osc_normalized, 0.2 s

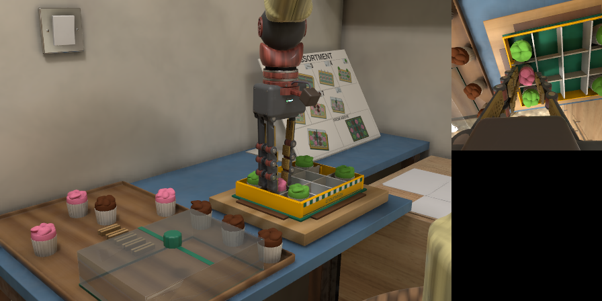R 358 -622 84, 0 0 -100, -54 -84 0, 33. Camera 125 243 393, 35 -89 -28, -93 -36 0

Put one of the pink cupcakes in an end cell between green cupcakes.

[0.002, 0.004, -0.005, 0.000, 0.000, 0.000, 0.34]
